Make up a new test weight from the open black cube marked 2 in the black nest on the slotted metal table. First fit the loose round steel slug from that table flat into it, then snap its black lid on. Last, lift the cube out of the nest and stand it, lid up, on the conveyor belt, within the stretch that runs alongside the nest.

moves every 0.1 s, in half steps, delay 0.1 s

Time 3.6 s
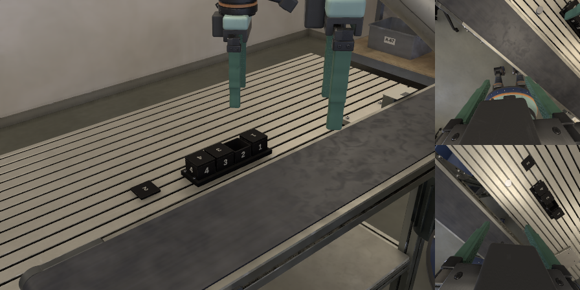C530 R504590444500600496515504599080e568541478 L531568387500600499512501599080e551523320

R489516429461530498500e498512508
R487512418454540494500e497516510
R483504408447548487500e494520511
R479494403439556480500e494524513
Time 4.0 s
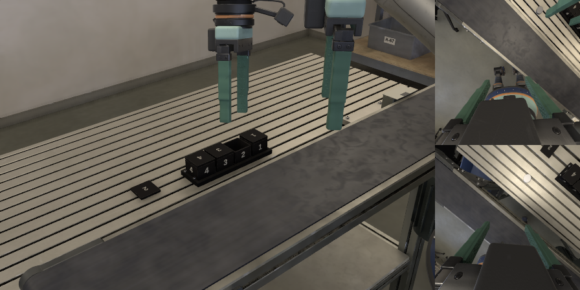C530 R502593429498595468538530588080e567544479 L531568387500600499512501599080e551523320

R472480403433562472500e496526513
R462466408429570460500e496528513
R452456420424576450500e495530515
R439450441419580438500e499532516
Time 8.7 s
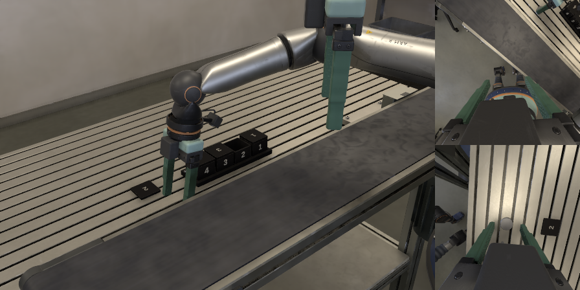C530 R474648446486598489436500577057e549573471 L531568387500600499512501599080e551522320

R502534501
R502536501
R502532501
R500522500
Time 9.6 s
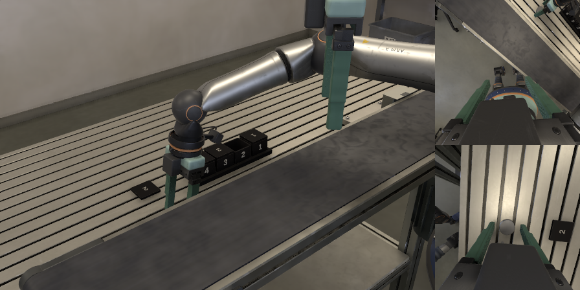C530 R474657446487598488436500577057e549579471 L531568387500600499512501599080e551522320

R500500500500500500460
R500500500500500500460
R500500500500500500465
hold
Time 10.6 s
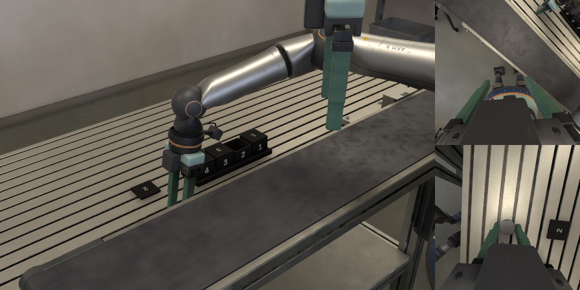C530 R474654446487598488436500577034e549576471 L531569387500600499512501599080e551523320

R517420531
R533432559
R545460582499502497500e551478558
R550484592e557484558
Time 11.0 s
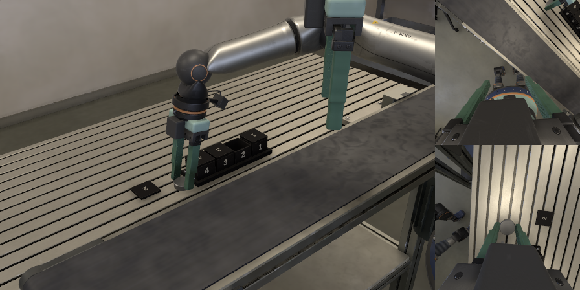C530 R478638452487598489436500577034e555568478 L531568387500600499512501599080e551523320

R553498595500502500500
R555500596500502500500
R555498596
R553498597500502500500
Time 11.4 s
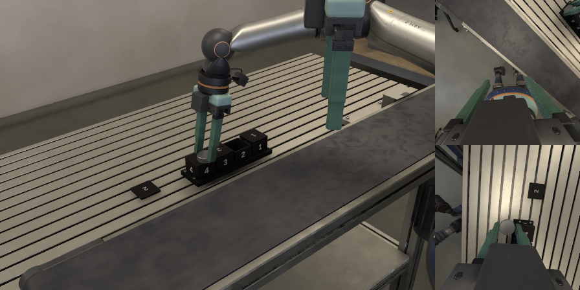C530 R489636473487598488437501578034e568567491 L531568387500600499512501599080e551522320

R553500595e556504535
R552502592501502498500
R544512579
R535524562502502501500
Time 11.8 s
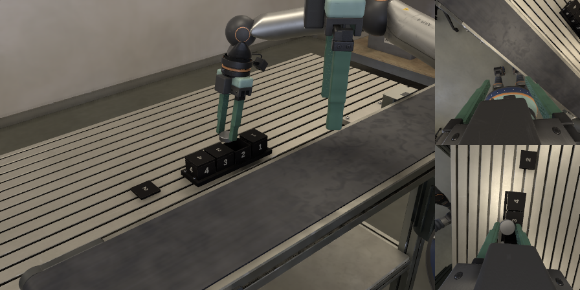C530 R501636494487598488438501579034e580569499 L531568387500600499512501599080e551523320

R520532536
R505530510
R500518500
hold
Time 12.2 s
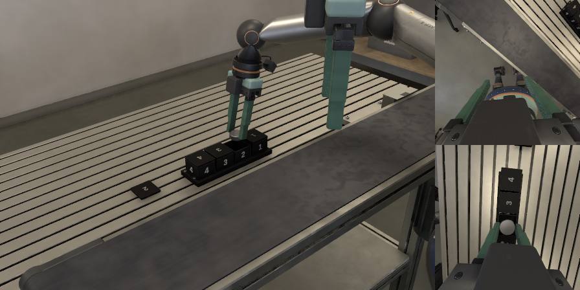C530 R506642502486598489439500579034e584572501 L531568387500600499512501599080e551523320

R500500500
hold
hold
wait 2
R498506499
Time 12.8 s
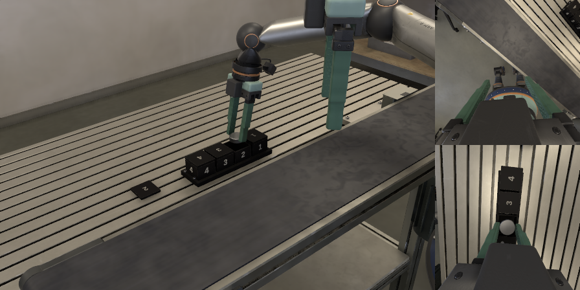C530 R506643502486598489439500579034e584572501 L531568387500600499512501599080e551523320

R498514499
R500518500
R500518500
R500512500
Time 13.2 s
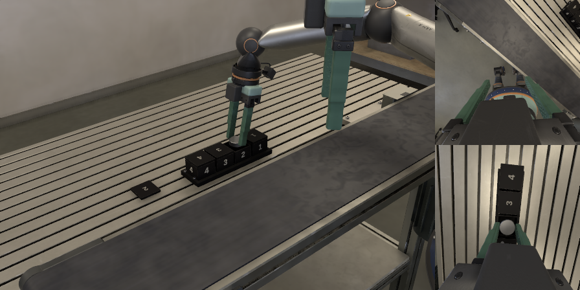C530 R506646502486598489439500579034e584573501 L531568387500600499512501599080e551523320

R500506500500500500510
R500502500500500500505
hold
hold
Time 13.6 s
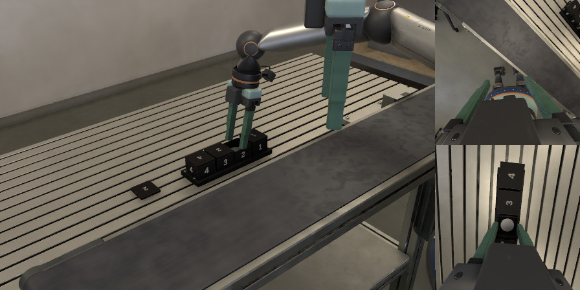C530 R506647502486598489439500579040e584574501 L531568387500600499512501599080e551523320

hold
hold
hold
R500486500
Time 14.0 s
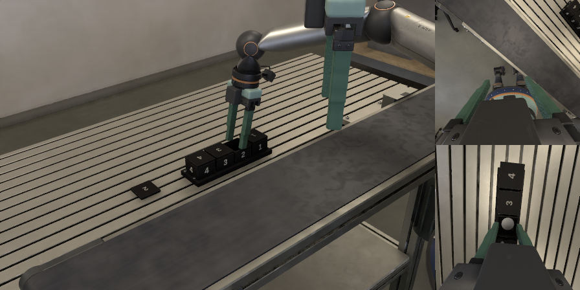C530 R506647502486598489439500579039e584574501 L531568387500600499512501599080e551523320

R501470498
R494456494499506502500e503478499
R482450490501514504504
R468462481500524506500
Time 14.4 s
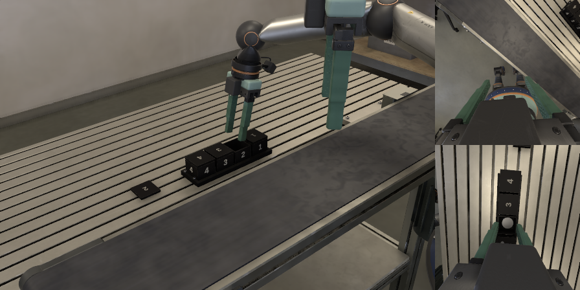C530 R504640501485598489442500581039e584572501 L531568387500600499512501599080e551523320

R461480477501532509506
R459492476501534511500
R457496476501534511500
R457500476501534511500
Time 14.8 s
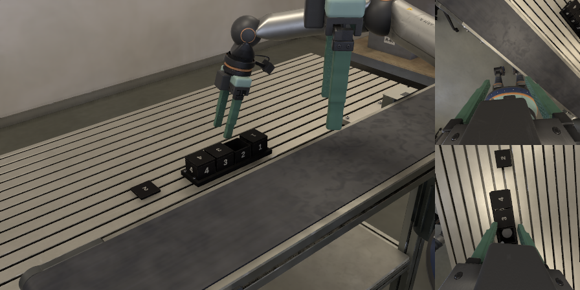C530 R496636497476597495462496592045e582569500 L531568387500600499512501599080e551523320

R457502476503534511505
R457500476503534511500
R457498476501534511500
R459498478500534513500e473486481
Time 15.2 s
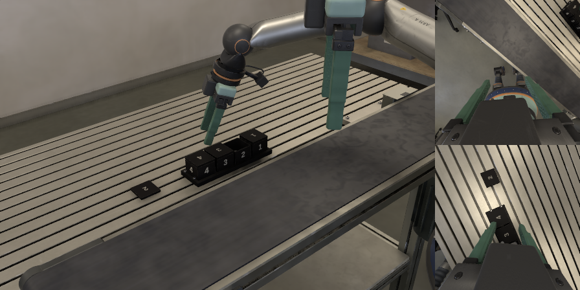C530 R487636491468595504488492599050e577568497 L531568387500600499512501599080e551523320

R459500478500534513505
R459498476501534511500
R459498476501534511500
R459498476503534511500
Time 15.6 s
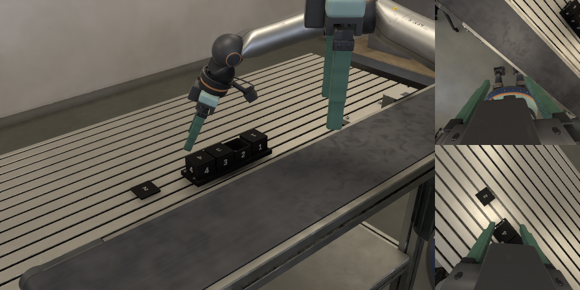C530 R478636486463592514514491599055e570566492 L531568387500600499512501599080e551523320

R461498479503534511504
R461500477501534511500
R461500477501536511503
R461498477501534511500
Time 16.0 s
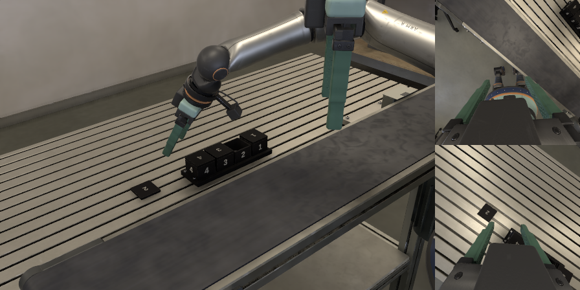C530 R470636482460589524537492593059e561565484 L531568387500600499512501599080e551523320

R461498479501534511500
R461500479503534511500
R461502477503534511505e459508438
R461508477503534511500
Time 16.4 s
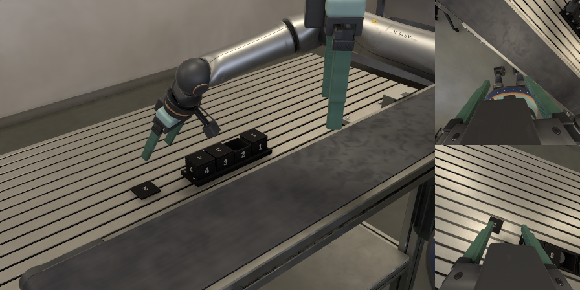C530 R460636476462585537563495578067e552567473 L531568387500600499512501599080e551523320

R463518478501532511500
R474540483501524509500
R484554491500514506500
R493550496501506504500
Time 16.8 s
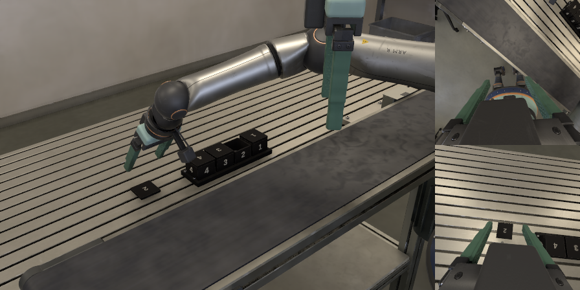C530 R454642472465582545578499563067e544573459 L531568387500600499512501599080e551522320

R496536499
R498518499
hold
hold
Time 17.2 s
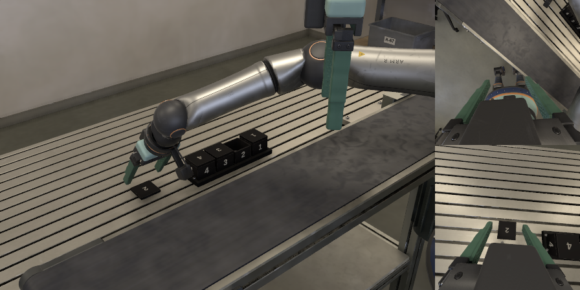C530 R453649472464581546579500561067e542579456 L531568387500600499512501599080e551522320

hold
hold
R500512500
R501524503
R501532503
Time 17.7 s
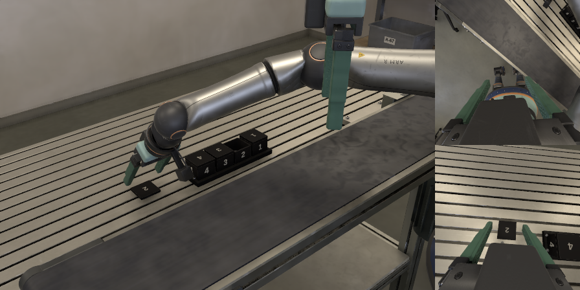C530 R453650472464581546579500562067e542580456 L531568387500600499512501599080e551522320

R499534502502500501500
R500530500
R500522500
R500510500
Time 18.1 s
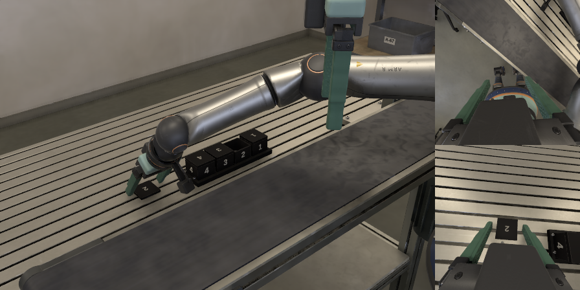C530 R453657472464581547579500561067e542584455 L531568387500600499512501599080e551522320

hold
hold
R500500500500500500460
R500500500500500500460
